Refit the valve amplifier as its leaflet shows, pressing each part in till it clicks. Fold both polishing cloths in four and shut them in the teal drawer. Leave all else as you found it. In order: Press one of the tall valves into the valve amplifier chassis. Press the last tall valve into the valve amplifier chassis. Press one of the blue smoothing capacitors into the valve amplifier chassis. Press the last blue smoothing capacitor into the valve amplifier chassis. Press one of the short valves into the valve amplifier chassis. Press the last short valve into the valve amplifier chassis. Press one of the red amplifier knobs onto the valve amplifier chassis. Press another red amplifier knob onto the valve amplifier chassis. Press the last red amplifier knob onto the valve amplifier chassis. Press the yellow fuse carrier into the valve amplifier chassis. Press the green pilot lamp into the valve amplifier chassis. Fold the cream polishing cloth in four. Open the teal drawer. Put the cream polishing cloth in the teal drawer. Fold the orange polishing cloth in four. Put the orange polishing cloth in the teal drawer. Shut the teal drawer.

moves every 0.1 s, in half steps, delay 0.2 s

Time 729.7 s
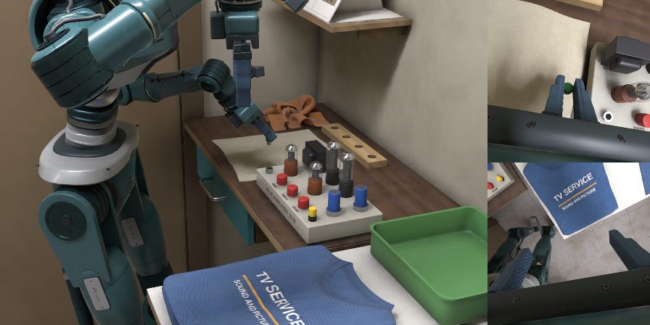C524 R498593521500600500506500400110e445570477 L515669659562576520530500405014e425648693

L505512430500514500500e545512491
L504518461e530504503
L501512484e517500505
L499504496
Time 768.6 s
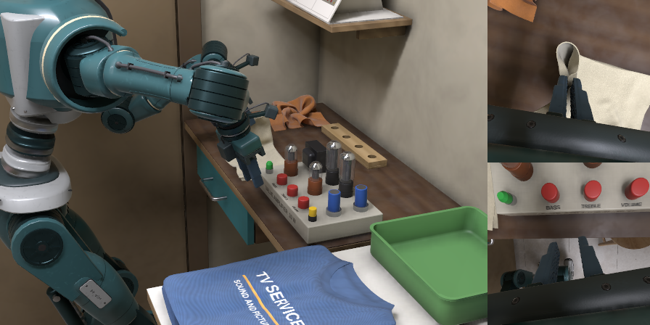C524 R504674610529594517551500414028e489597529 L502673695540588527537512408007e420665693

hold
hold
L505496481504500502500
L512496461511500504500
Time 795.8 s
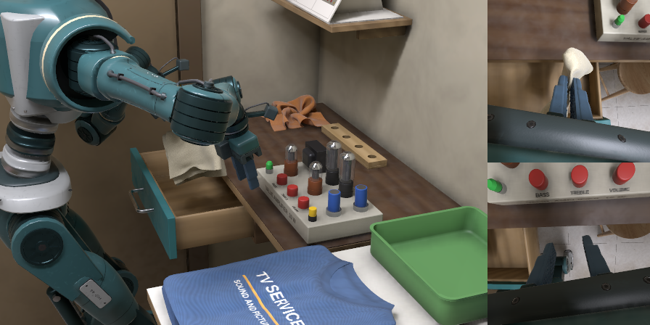C524 R501672605523596516550502413039e482603522 L469664656560580508512501401007e403673692

hold
hold
hold
hold
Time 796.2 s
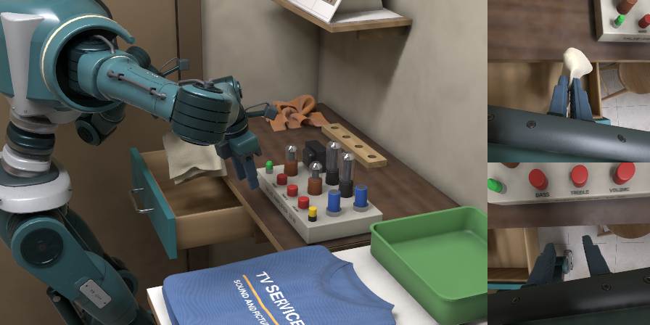C524 R501672605523596516550502413039e482603522 L469664656560580508512501401007e403673692

hold
hold
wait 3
L502514499498502501500
L502532496
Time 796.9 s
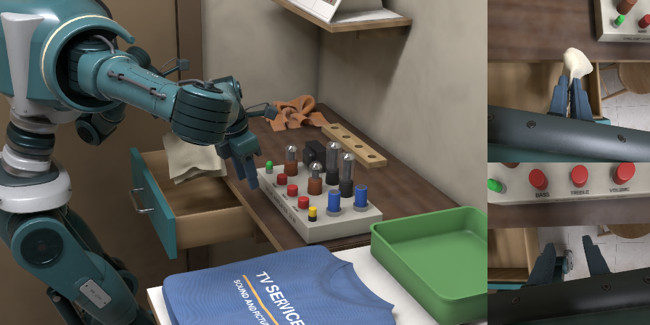C524 R501672605523596516550502413039e482603522 L469664656560580508512501401007e403673692

L503552495498500504500
L505564493500498506500
L505572493499498508500
L505574493498496513500
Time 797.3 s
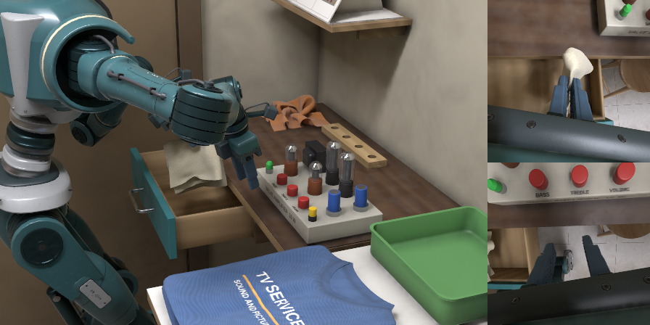C524 R501672605523596516550502413039e482603522 L470672655558581507512500401007e399674693

L505572493497494515500
L503570495497492518500
L502560496497492515500
L500542497498494510500
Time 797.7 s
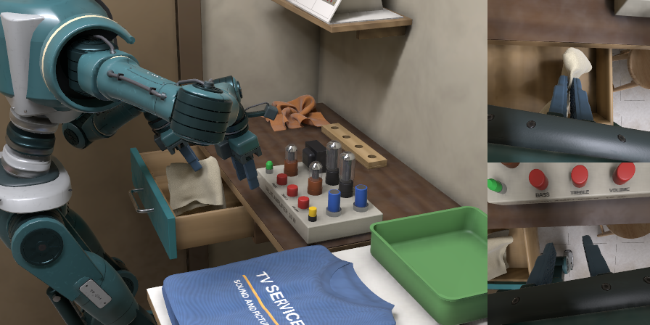C524 R501672605523596516550502413039e482603522 L471687653549587508516500401007e394676693

L500522497500498506500
hold
hold
hold
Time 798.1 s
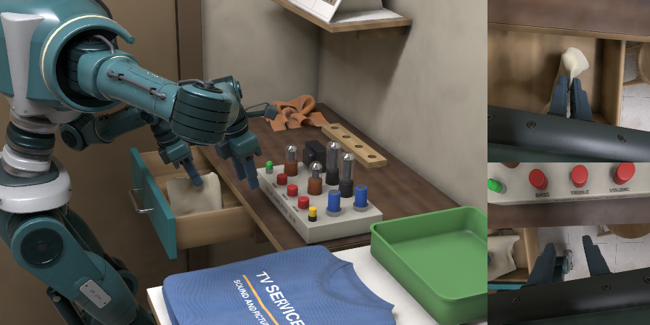C524 R501672605523596516550502413039e482603522 L471695653543590508519500402007e393676690

hold
hold
hold
hold
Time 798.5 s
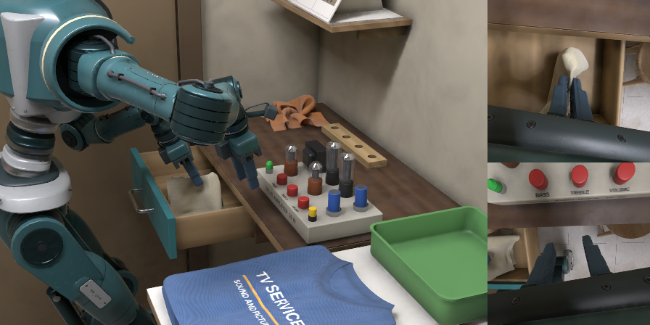C524 R501672605523596516550502413039e482603522 L471695653543590508519500402007e393676690

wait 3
L498506510500498503500
L495514519498494507500
L495524531496490511500e496500514
L493532538496488514500
L492538540498490513500
L491540536498494513500
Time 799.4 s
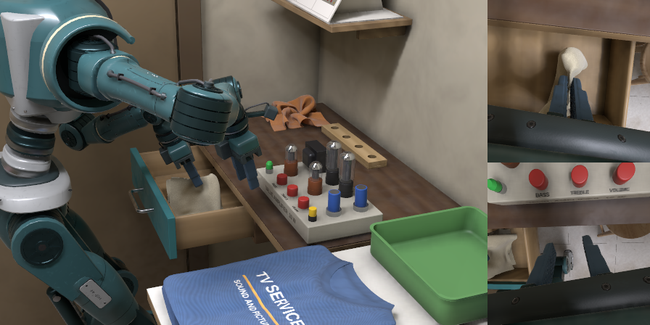C524 R501672605523596516550502413039e482603522 L471698656539592509523500403007e393676691

L491542533498496513500
L492544531498494513500
L492544531496494511500
L492542531496494511500
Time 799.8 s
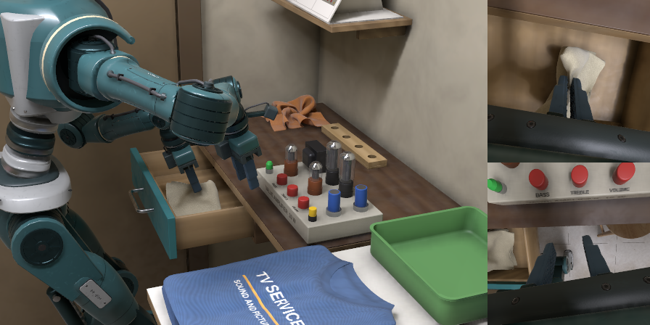C524 R501672605523596516550502413039e482603522 L469706664529595509528500404007e390676695

L492536525498496510500
L494526518498498507500
L496512508498498504500
L500504503
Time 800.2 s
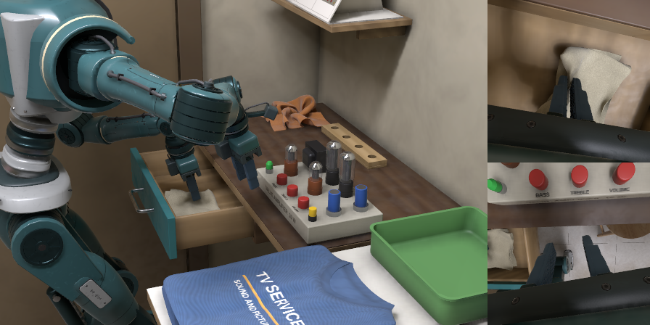C524 R501672605523596516550502413039e482603522 L467715670521597507532500405007e389676696

hold
hold
hold
hold
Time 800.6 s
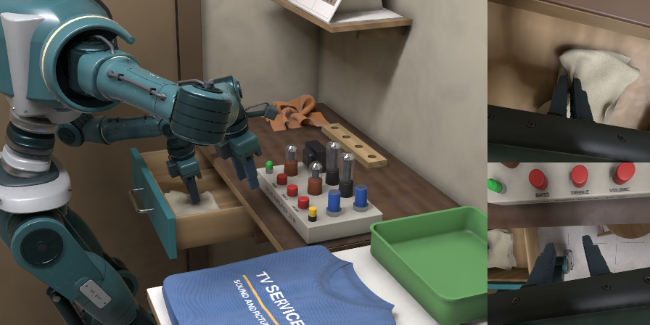C524 R501672605523596516550502413039e482603522 L467716671519598507533500405007e388676697

hold
hold
L502500499
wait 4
L496500508
L494502515
L494504521
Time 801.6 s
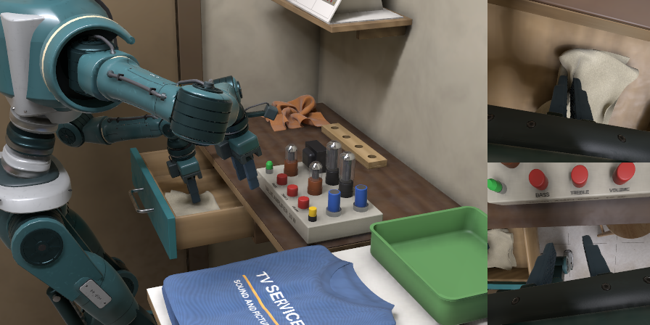C524 R501672605523596516550502413039e482603522 L467716671519598507532500405007e389676697

L494502521
L496500514
hold
hold
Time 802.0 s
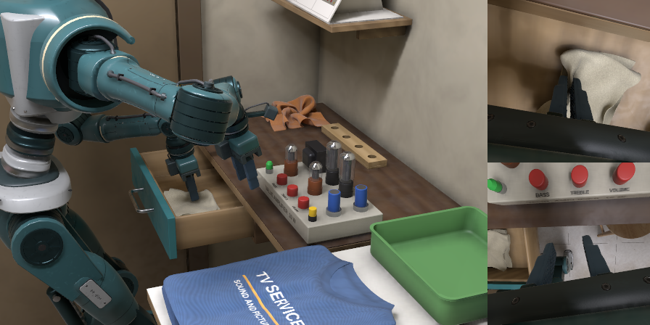C524 R501672605523596516550502413039e482603522 L466717675520598507533500405007e387676699

hold
L498502504500500500512
L498500510500500500526
L494498515
L494490515500500500517
L496470511
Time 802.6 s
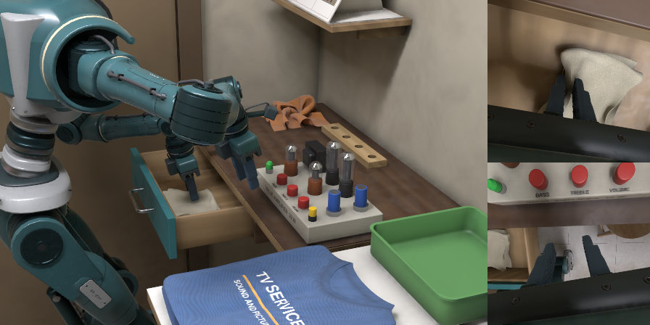C524 R501672605523596516550502413039e482603522 L466717676519598507533500405012e386676700

L500446506
L500424503504496492500
L500412500506492485500
L500410500507490484500
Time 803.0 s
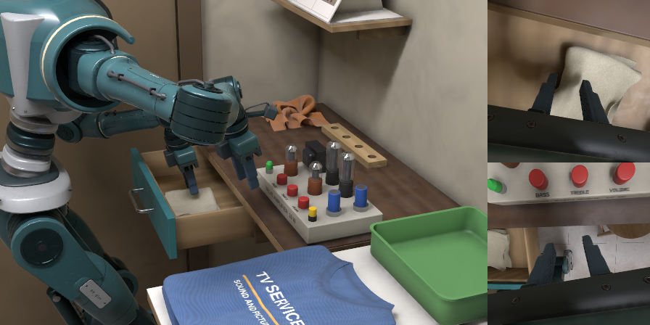C524 R501672605523596516550502413039e482603522 L465711679520598507532500405034e386675701

L504418502507492484500e519496505
L504450502
L501484502502498496500
hold
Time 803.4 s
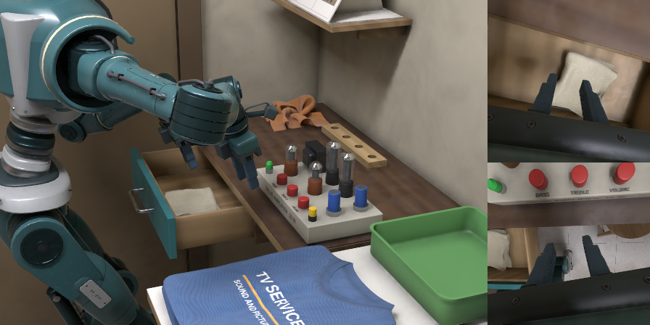C524 R501672605523596516550502413039e482603522 L465692679530595512538500407034e388675702

hold
R502496521500498497500 L500500500
R506490545503494495503
R511484569505492490500
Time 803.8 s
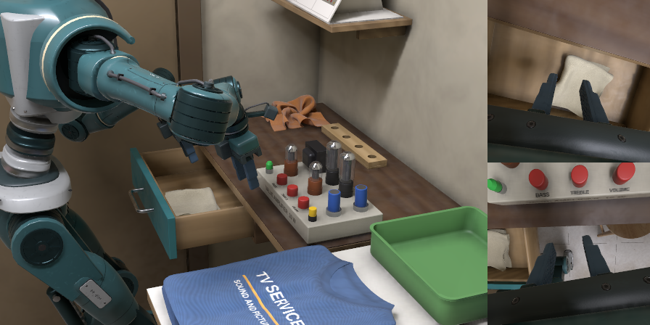C524 R501672605523596516550502413039e482603522 L465690679532594513539500408034e389675702

R512480586508492488500
R513476596510490487500e556496579
R512476598510490487500e551490582
R513474599508490485500e547492583
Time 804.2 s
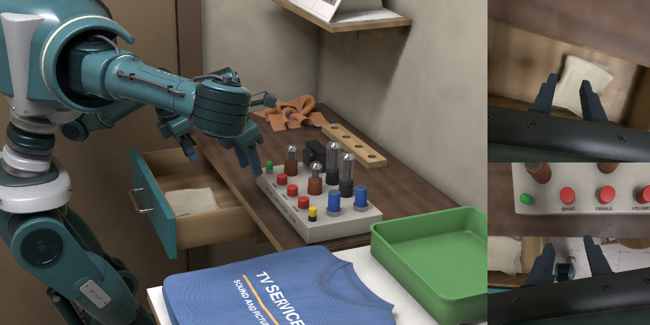C524 R503669615527594519554502416042e491604532 L465690679532594513539500408034e389675702

R513476599507490486500
R513476596508488488500
R513478596510488487503
R512490595510490487500
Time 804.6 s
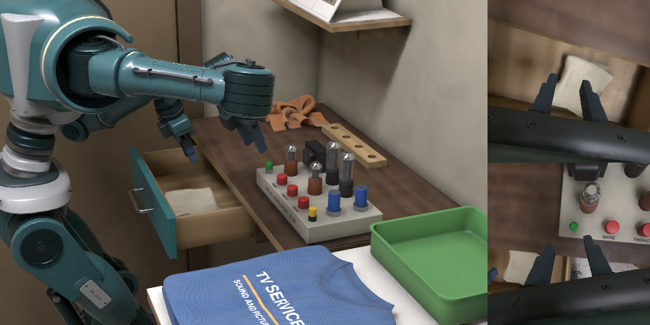C524 R505664636534590527560501420042e502602550 L465690679532594513539500408034e389675702

R510502596509490489500
R510514596509488489500
R509524594511488491500
R507530596511488491500
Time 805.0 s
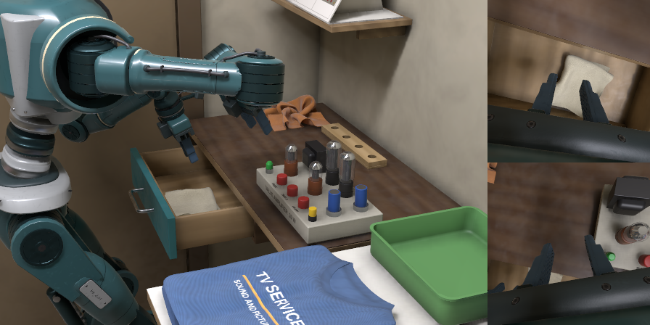C524 R508661659540584536566500425045e506604567 L465690679532594513539500408034e389675702

R508530593509488492500
R509528594509488492500
R508528593509488492500
R508530593511488491500
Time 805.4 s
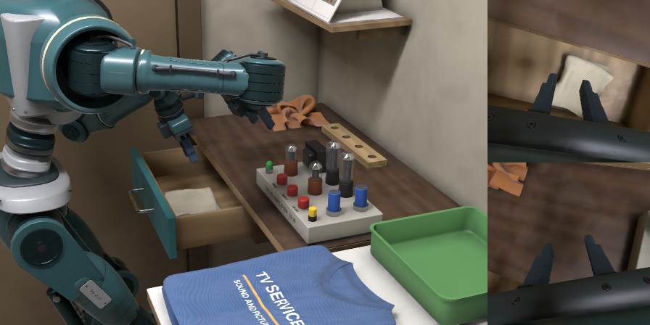C524 R510667679542579545573501431045e507609583 L465690679532594513539500408034e389675702

R508530593511488491500
R508530593511488491500
R509530592508490491500
R515534589506492492500
